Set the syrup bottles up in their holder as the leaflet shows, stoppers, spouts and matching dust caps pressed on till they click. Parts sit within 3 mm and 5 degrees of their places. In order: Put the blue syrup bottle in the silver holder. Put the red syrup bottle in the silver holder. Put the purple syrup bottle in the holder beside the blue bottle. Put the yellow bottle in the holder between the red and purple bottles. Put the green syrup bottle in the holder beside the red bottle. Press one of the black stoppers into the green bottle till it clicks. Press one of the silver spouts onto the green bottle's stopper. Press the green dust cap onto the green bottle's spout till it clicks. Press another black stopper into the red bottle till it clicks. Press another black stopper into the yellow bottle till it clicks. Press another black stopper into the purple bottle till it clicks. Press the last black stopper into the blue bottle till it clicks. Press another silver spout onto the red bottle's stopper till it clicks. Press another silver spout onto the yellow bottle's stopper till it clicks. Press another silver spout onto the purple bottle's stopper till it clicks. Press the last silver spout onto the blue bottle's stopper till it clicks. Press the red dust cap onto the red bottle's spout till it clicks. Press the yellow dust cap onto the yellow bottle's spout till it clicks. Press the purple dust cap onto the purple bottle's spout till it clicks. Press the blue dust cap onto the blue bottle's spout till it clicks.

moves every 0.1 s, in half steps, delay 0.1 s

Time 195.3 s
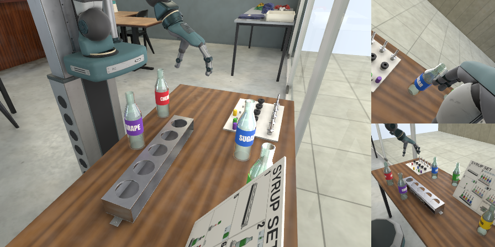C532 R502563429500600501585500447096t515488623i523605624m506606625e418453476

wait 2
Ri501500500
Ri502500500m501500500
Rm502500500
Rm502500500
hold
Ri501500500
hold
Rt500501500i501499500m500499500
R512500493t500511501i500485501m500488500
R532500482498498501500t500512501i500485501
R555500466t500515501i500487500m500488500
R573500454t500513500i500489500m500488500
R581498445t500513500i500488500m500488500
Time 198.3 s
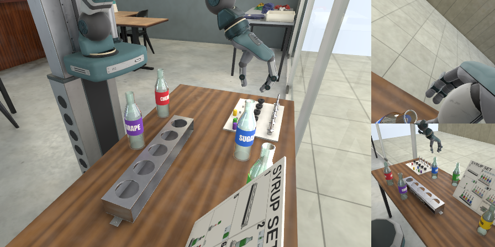C532 R544565399500600500584500446037t515521624i524573626m506574625e453469453

R500570500t500498500i501500500
R500564500t499495501i500502501
R500548500i500501500
R500526500
R498512501
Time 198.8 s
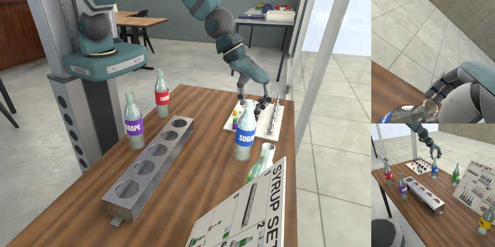C532 R544580399500600500584500446034t515522624i524572626m506572625e459474449

hold
hold
Rt500502500i500499500m500499500
Rt500506500i500490500m500490500
Rm500495500
Rt500505500i500495500m500495500
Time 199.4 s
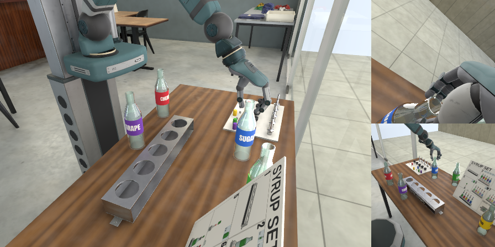C532 R544582399500600500584500446031t515524625i524570625m506570625e459475449

Rt500501500i500499500
Rt501512497i499495498m500494498
Rt502522493i498489497m500490496
Rt503528489i498485495m500487494
Rt502522492i498488496m500491496
R500496500t501519494m500491497
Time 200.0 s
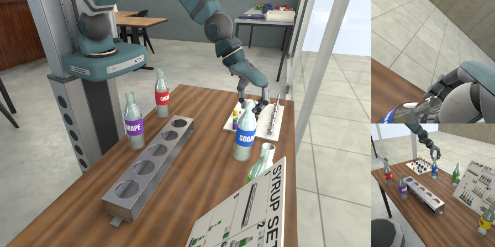C532 R544582399500600500584500446019t515529624i524564625m506563625e459475449

R498490501t501518495i498489497
R493476501t501517495m499492497
R486462501500502500500t502517495i498490497
R474448503t502518495i498490497
R461438503500504500500t502519494
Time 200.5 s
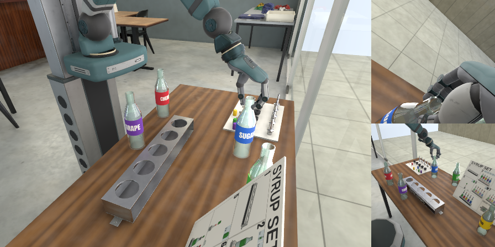C532 R543578399500600500584500446019t515529624i524563625m506563625e457473450

R443438502500506500500
R427442505500508500500t502518495
R411452507501510502500t502517495
R401464505501512502500
R392476500501514502500t502516495m500493497
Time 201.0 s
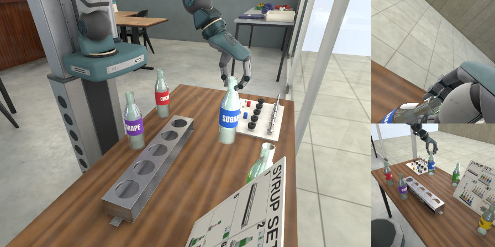C532 R527563400501600500581499441019t515529624i524563625m506563625e442462457

R388484495501516502500i499491497
R389490486501518502500
R392494477500520503500
R395496461500522503500
R397498449498524501500
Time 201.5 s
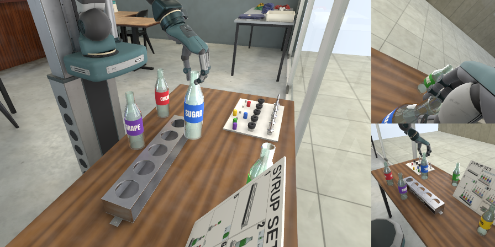C532 R500560399501600500571500430019t515529624i524563625m506563625e426455466

R405498436500526500500
R411496425501528502500
R420496413501526502500
R426498405498524501500
R433502400498524501500
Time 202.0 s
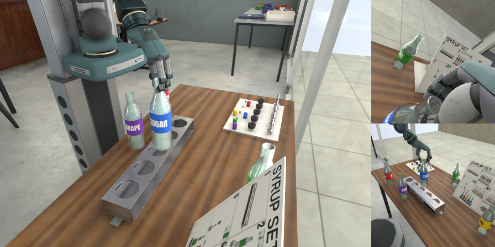C532 R478559383500600501553500415019t515529624i524563625m506563625e421454465

R438508401498522501500
R445514406498518501500
R451518414498516501500
R459520430498512501500
R469520445498510501500
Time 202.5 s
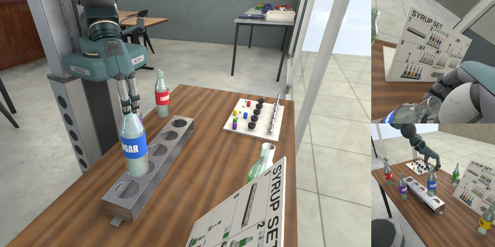C532 R464562360500600501537500407019t515529624i524563625m506563625e422458452

R478516463
R486512476500504500500
R491506489
hold
R497498500497500500500
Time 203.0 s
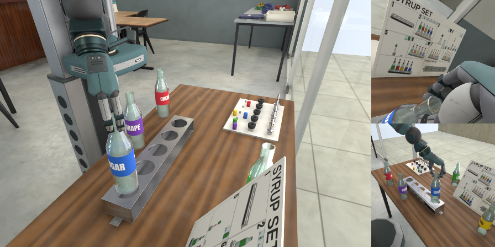C532 R459566351500600501532501405019t515529624i524563625m506563625e423461445

Rt503517495i498490497
hold
hold
hold
R500500500
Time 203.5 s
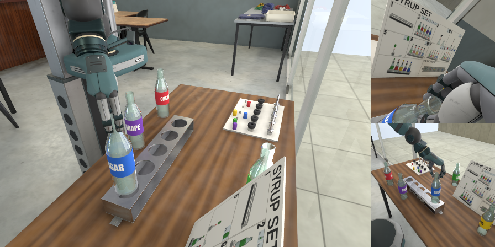C532 R459566351500600500532500405019t515529624i524563625m506562625e423461445

R500502500
R500504503
R500506503
R498508501
R498512501
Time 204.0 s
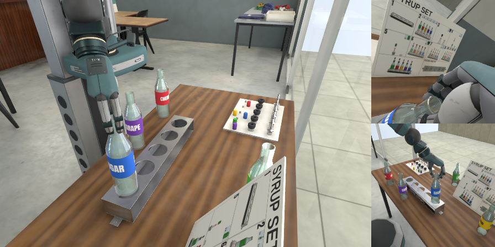C532 R459567351500600500532500405019t515529624i524563625m506562625e423461444

R498520501
R498518501
hold
R500500500
hold
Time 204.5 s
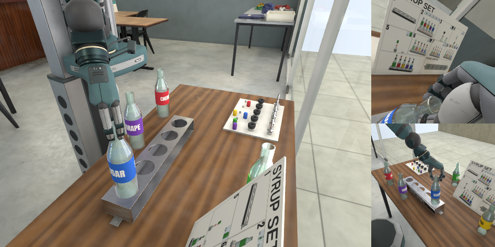C532 R459571351500600500532500405019t515529624i524563625m506562625e424462442

hold
R500504500
R500516500
R500530500
R500538500
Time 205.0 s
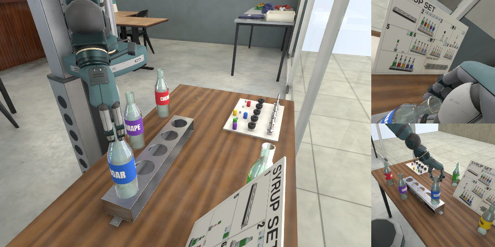C532 R459572351500600500532500405019t515529624i524563625m506562625e424463442

R498536501
R498530501
R498518501
R500506500
hold
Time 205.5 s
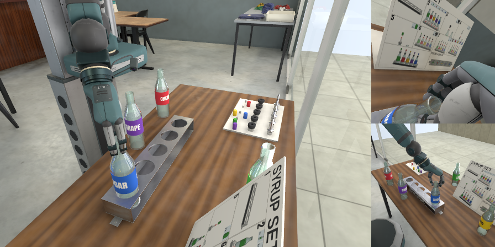C532 R459581351500600500532500405019t515529624i524563625m506562625e426466437

hold
R500500500t501512497i499493498m500496499
Rt500503499i500498499m500499499
Rt500499500i500501500m500501500
Rt500497500i500504500m500503500
Rt500495500i500506500m500506500
Rt500489500i499512500m500513500
Rt500492500i500509500m500510500
Rt500495500
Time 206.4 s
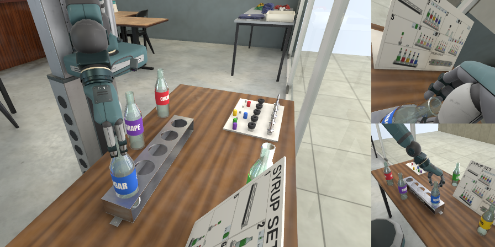C532 R459581351500600500532500405032t515523624i524570625m506569625e426466437

Ri500501500m501501500
hold
R500496500
R500474500
R503446503
R511424514500498500500
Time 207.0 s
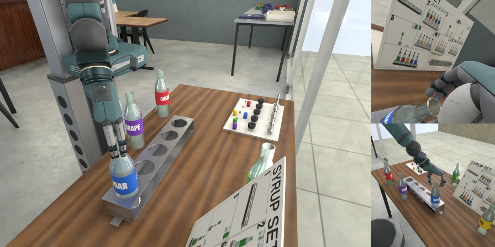C532 R459579351500600500532500405043t515518624i524576625m507575625e425465438

R524418530500494500500
R543434550501488502500
R558458569501482502500
R568480579500480500500
R572490583500478500500
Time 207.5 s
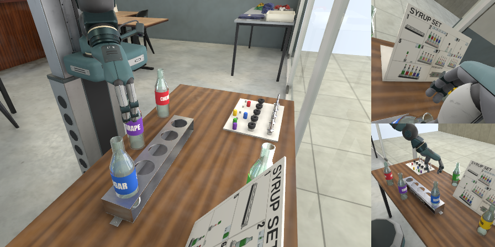C532 R466562361500600500540500408043t515518624i524576625m507575625e423458452

R573498585502478499500
R573504585502478499500
R572510583502476499500
R568512579503476500500
R557516565503482500500
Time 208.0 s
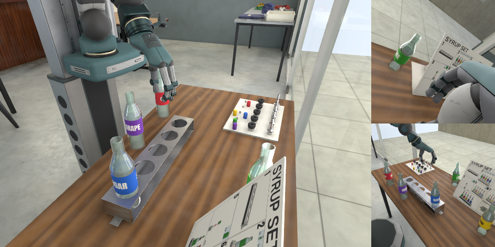C532 R483562382500600499557499418043t515518624i524576625m507575625e424456461

R542518546502488499500
R524512524
R512506511
R504502505500498500500
hold
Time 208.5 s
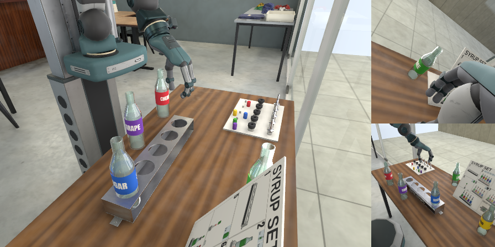C532 R492565391500600500565500424043t515518624i524576625m507575625e426456462

R501500502500500500500
B499500500
B492500502
B479500505
B465500508
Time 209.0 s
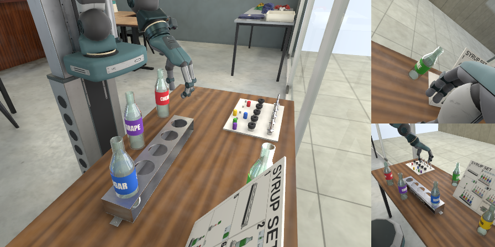C532 R492565392500600500565500424043t515518624i524576625m507575625e425456463

B453500510
B444499513
B438499515
B436499514
B436499513
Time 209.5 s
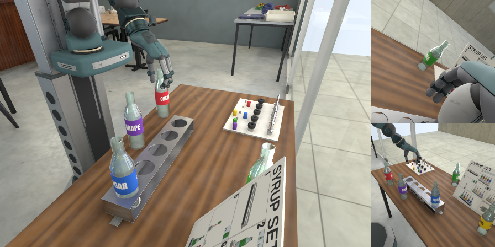C532 R474565409500600500568500427043t515518624i524576625m507575625e405456477

B440499513
B448499511
B460500508
B473500505
B486500503
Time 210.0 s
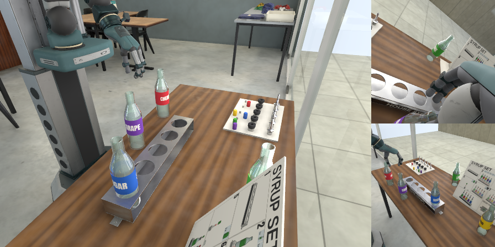C532 R453564427500600500571500430043t515518624i524576625m507575625e382456492

hold
hold
hold
hold
R511498524500494500500
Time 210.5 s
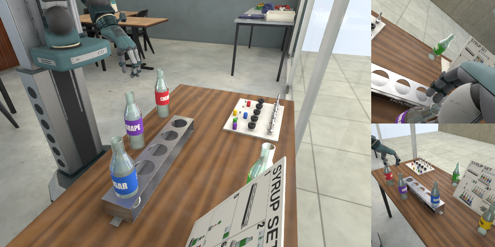C532 R451565429500600500572500430043t515518624i524576625m507575625e379456494

R525496548500488500500
R537494574500480500500
R545494590500476500500
R549496599500474500500
R552496603502474499500
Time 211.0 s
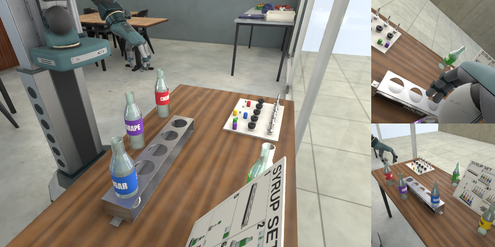C532 R457564442500600500580500440043t515518624i524576625m507575625e378455498

R553498604502474499500
R549502599502474499500
R542510580500478500500
R531516561500484500500
R519512536
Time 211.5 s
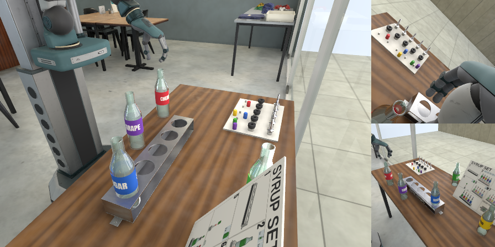C532 R468564465500600499591500459043t515518624i524576625m507575625e379455502

R508504516502498499500
R502500506
hold
hold
hold
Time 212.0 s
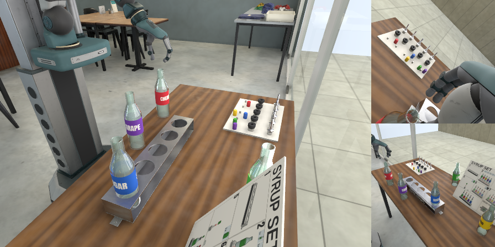C532 R471566469500600500593500462043t515518624i524576625m507575625e381455502

R498522501t500504500i500498500m500499500
R498544501t501513498i499494499m499495499
R501560502t500505500i500497500m500498500
R503560501t501514497i499493499m500493499
R500552500t500501500i500499500m500500501
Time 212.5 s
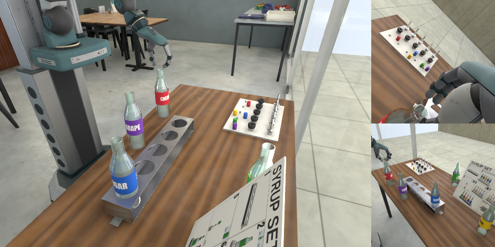C532 R471573470500600500593500462031t516526624i523571625m506572624e386457500

R498536501t500495501i500501500
R498518501t499491502
Rt499493501
Rt500497500
Rt500499500
